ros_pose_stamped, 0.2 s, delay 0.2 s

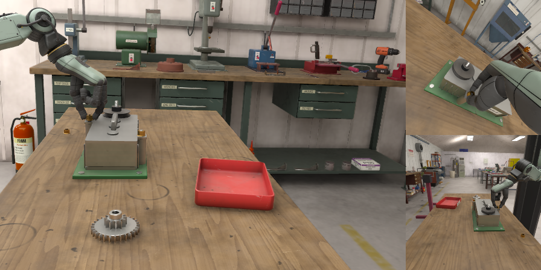R 407 -294 104, -1 1 -100, 22 -98 -1, 1, tips 20 42 148, 22 72 149, 8 53 83, -13 49 74. Base. Camera -639 -775 364, 95 15 -26, 17 -98 6
pose: {position: {x: 0.4066, y: -0.2937, z: 0.1042}, orientation: {x: -0.994, y: -0.110, z: 0.003, w: 0.005}}
gripper: {position: 0.0014}
thumb: {thumb_x: 0.0196, thumb_y: 0.0417, thumb_z: 0.1482}
index: {index_x: 0.0216, index_y: 0.0717, index_z: 0.1494}
middle: {middle_x: 0.0077, middle_y: 0.0528, middle_z: 0.0830}
ring: {ring_x: -0.0129, ring_y: 0.0489, ring_z: 0.0736}
base: {forward: 0.0000, left: 0.0000, turn_left: 0.000}

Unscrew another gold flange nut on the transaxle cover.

pose: {position: {x: 0.4062, y: -0.2936, z: 0.1053}, orientation: {x: -0.943, y: -0.333, z: -0.001, w: 0.000}}
gripper: {position: 0.0000}
thumb: {thumb_x: 0.0206, thumb_y: 0.0534, thumb_z: 0.1446}
index: {index_x: 0.0233, index_y: 0.0608, index_z: 0.1458}
middle: {middle_x: 0.0077, middle_y: 0.0529, middle_z: 0.0776}
ring: {ring_x: -0.0137, ring_y: 0.0501, ring_z: 0.0686}
base: {forward: 0.0001, left: 0.0000, turn_left: 0.000}
